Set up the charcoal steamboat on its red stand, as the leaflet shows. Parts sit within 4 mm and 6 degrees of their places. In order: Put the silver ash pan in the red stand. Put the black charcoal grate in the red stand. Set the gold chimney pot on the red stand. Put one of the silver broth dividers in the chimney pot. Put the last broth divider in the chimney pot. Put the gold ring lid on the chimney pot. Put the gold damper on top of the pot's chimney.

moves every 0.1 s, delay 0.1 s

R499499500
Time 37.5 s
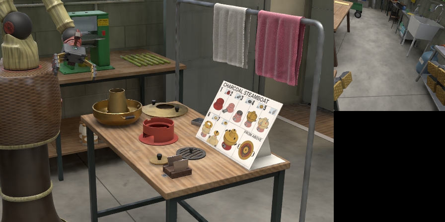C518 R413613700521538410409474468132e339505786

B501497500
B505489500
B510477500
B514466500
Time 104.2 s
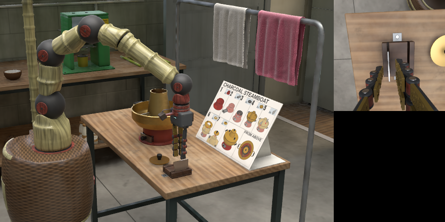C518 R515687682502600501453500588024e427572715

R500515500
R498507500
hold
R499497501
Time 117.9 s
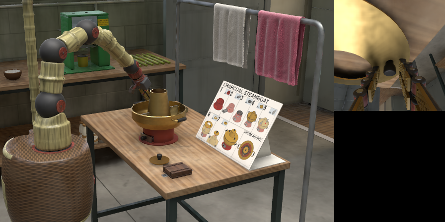C518 R481698899540580545426500567037e408586792

hold
hold
hold
hold
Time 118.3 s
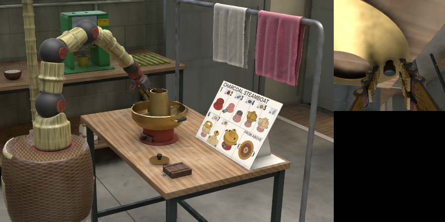C518 R481698899540580545426500568036e408586792

hold
hold
hold
hold
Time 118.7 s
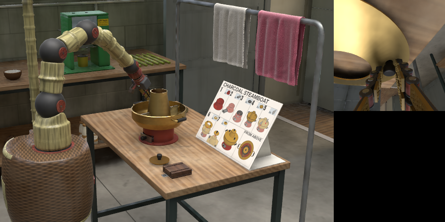C518 R481698899540580545426500568023e408586792

hold
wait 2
R499491497
R499479495
R498463490
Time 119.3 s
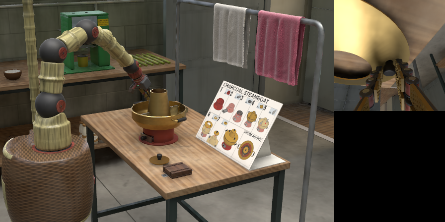C518 R481696899540580545426499568023e408586791

R496452482
R495447477
R495447475499501498500
R496449473
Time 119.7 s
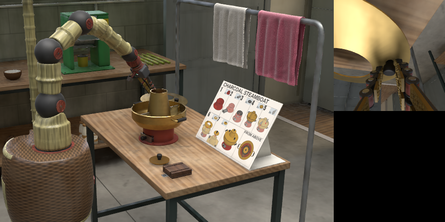C518 R479677891540580545427499568023e403575782

R496451471498502498500
R496452469
R496453467498502498500
R496455464498502498500
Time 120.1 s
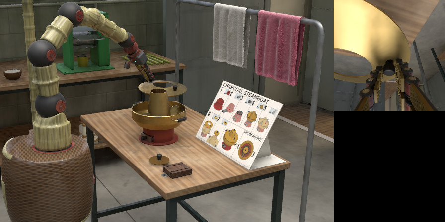C518 R478657878543579543428501570023e396565768

R496457461498502499500
R496461458498502499500
R497464456498502498500
R497468453498502498500
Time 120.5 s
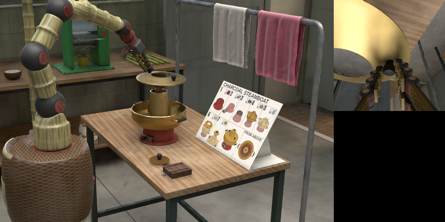C518 R476640861545580541430502572023e388558753

R497472450498502498500
R498477448497502498500
R498483446497502498500
R498489445498503499500
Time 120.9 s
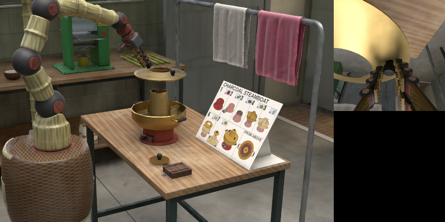C518 R475630840547579538432505573023e377554738

R498495444498503499500
R499503445
R499511447498501499500
R499516452
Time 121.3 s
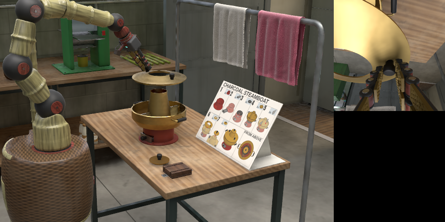C518 R475631816549579537434506575023e365555726

R498519459498501499500
R499518469
R499515480498501499500
R500509488
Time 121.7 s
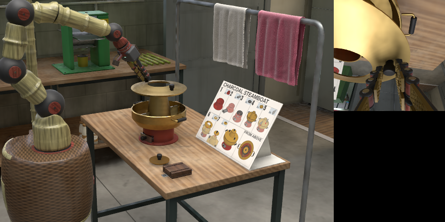C518 R475640801549579536435507575023e356557724

hold
hold
hold
R499497498
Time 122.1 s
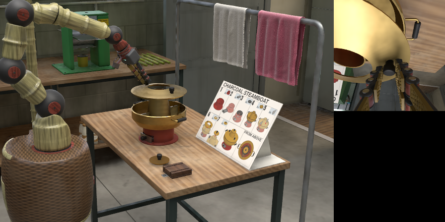C518 R475642799549580535435507576023e355558724

hold
R499499496499501499500
R500502495500502498500
R500508496
R500512497500501499500
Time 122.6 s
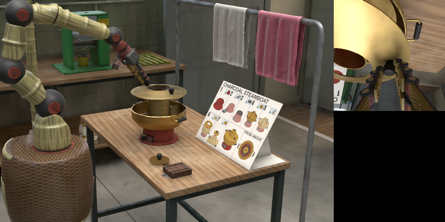C518 R475643799551579534436508577023e355558723

R499515498
R499516498
R499515498
R499515498
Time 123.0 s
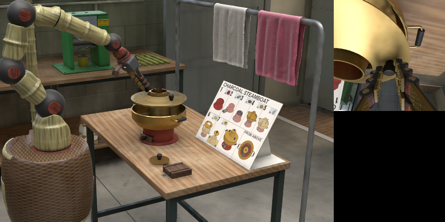C518 R475651798551579534437507577023e357559725

R499515498
R499515498
R499511498
R499508498
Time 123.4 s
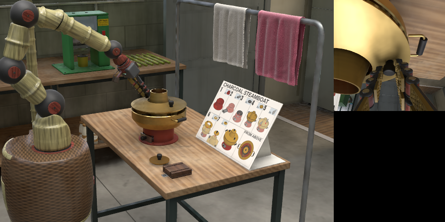C518 R475658799551579534437507577023e359559726

R499506498
R499505498
hold
hold
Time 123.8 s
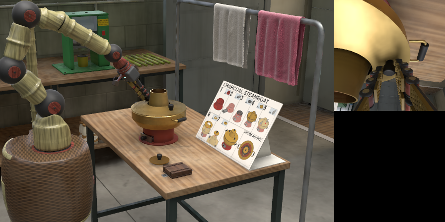C518 R475662799551579534437507577023e361559727

hold
R500499498500500500519
hold
hold
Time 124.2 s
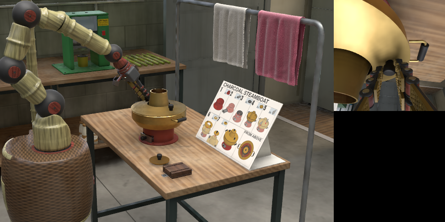C518 R475662799551579534437507577023e361559727

hold
hold
hold
hold
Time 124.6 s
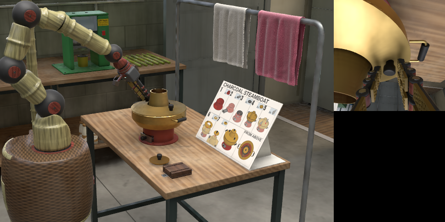C518 R476662798551579534437507577035e361559727

hold
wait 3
R499498498
R496492496
R491483492500501500500
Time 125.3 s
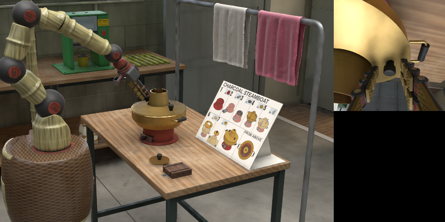C518 R475661798551579534437507577042e360559727

R485476482500504500500
R481474469500508501500
R482479459500511502500
R488487452500513503500
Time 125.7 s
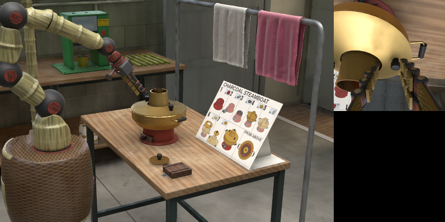C518 R469652788553579530443507582042e350560721

R496496449500514503500
R501503448499514503500
R505509448499513503500
R509512448500513502500
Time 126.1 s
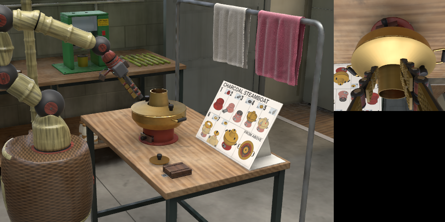C518 R467652767554582520460504592042e337563722

R511516450500514502500
R513520451500514502500
R515523453500514502500
R515525454500514502500
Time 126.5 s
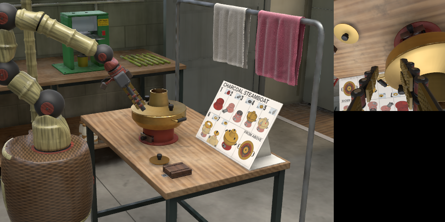C518 R473659746555583511478502598042e338562733

R515527456500514502500e533498510
R516529458500514502500
R516532460500513502500
R517533463500513501500
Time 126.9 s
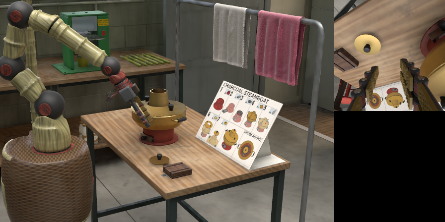C518 R480672728553585501498500600042e353561738

R514533468500513501500
R511531475500511501500
R508525482500507500500
R505519488500504500500
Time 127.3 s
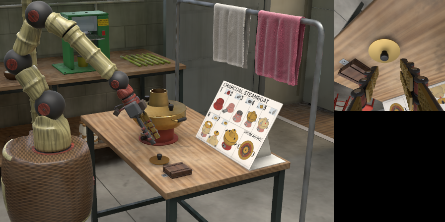C518 R487686717550586494514499599042e371561736

R502511493
R500504497
hold
hold
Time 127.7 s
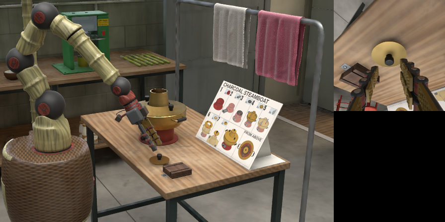C518 R488690714550586493517499599042e377562735

hold
hold
hold
R499499500
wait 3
R502507499e514497497
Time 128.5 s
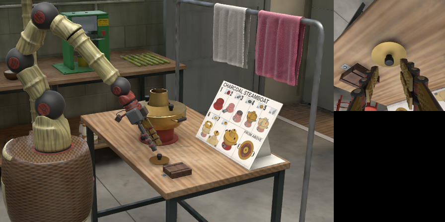C518 R488690714550586492517499599042e377562735

R505515498499499499500
R506518498
R505516499
R505511499
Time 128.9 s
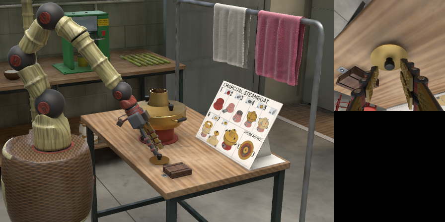C518 R490696714551586492516500599042e384562734

R504508498
hold
hold
R499499500
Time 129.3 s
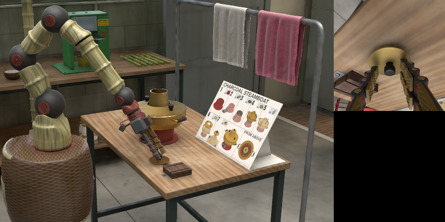C518 R492700713551586492516500599042e388565733

hold
R499499500500500500460
R499498500500500500460
R499499499500500500460
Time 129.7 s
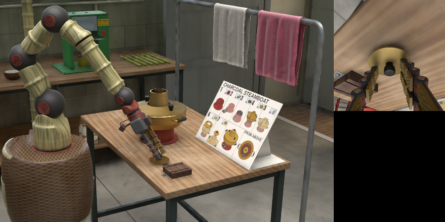C518 R492700714551586492516500599042e388565733

R499499499
hold
R499498500500500500464
hold
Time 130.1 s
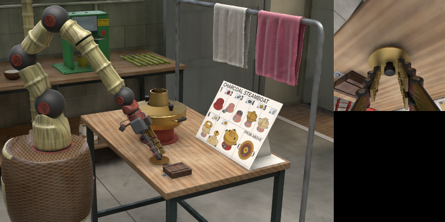C518 R492700714551586492516500599028e388564733

hold
hold
hold
R499497500
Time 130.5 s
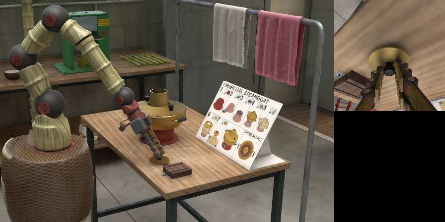C518 R492700714551586492516500599021e388564733

R499486503
R498472507
R496459513
R496451519
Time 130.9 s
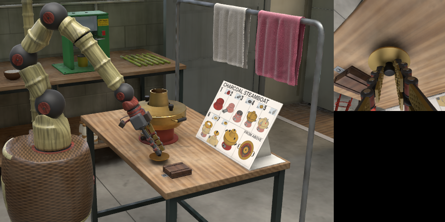C518 R492695715551586492516500599021e385561734

R497448523500496500500
R498449525500492500500
R499451527501488500500
R499452529501485500500
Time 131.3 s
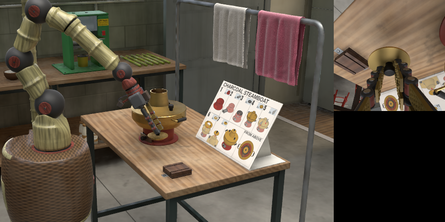C518 R490674725551586494510501599021e369555736

R500452532501484500500
R501453534501483500500
R501456536501483500500
R502458538501484500500
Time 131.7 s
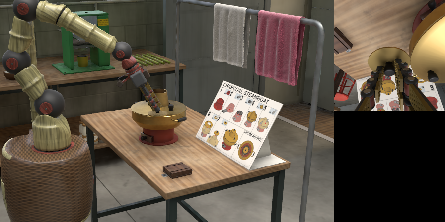C518 R490654738551586506487501599021e359554736

R502462542501484500500
R503466545501483500500
R503474549501483499500
R503483551501484499500
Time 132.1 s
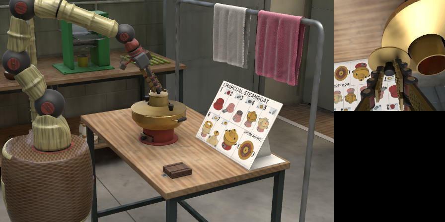C518 R490638756548586517464501593021e357552734

R501494547501486500500
R500503540501489500500
R499508528
R499508517501497499500
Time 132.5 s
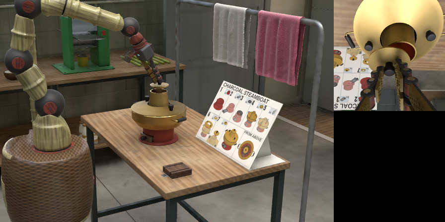C518 R491635777544586526447502585021e363551732

R498504508
R499500501501500500500
hold
hold
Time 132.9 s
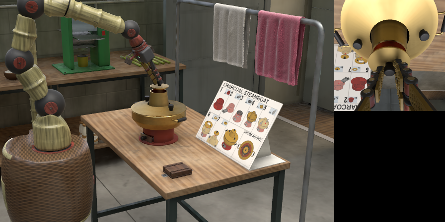C518 R491638781543586528445501583021e365551732

R499500499
R498502499
R498504499
R498506499
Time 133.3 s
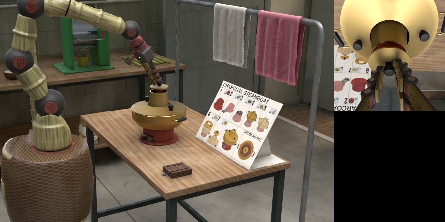C518 R491639782543586528445501584021e365551732

R498507499
R499506499
R499504499
R499504498
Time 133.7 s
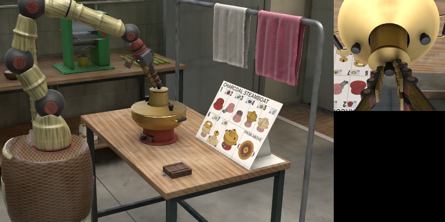C518 R490642782543586528445501584021e366552733

hold
hold
R499499499500500501500
hold
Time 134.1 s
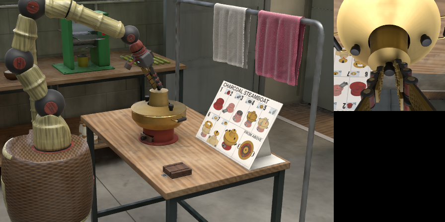C518 R490643782543586528445501584021e366552733

hold
R499499499500500500539
hold
hold
hold
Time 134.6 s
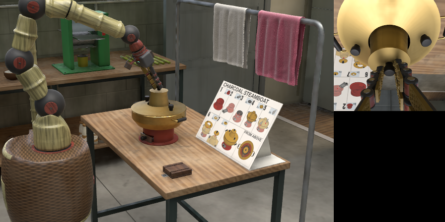C518 R490643782543586527445501584021e366552733

hold
hold
hold
hold
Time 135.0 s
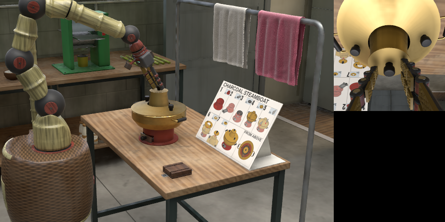C518 R490644782543586527445501584049e366552733

hold
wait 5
R499497498
R495489496
R490479493
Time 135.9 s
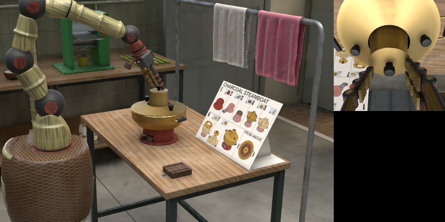C518 R490643782543586527445501584060e366552733

R486467490
R483461488
R483457488
R484458489
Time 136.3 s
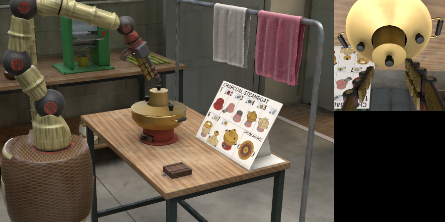C518 R484629777543586528445501584060e354552730

R486462490
R488468491
R491475492
R493482494
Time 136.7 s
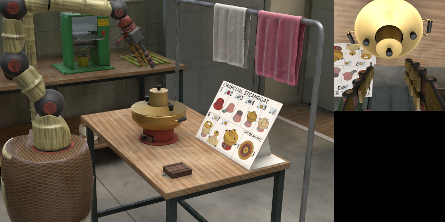C518 R478615774543586528445501584060e348552729

R496490497
hold
hold
hold
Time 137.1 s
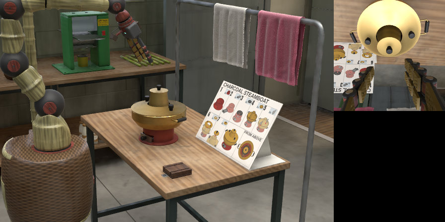C518 R477610773543586527445501584060e346552728

hold
hold
hold
hold
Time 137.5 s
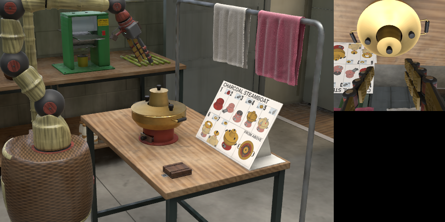C518 R477610773543586527445501584060e346552728

hold
hold
hold
hold
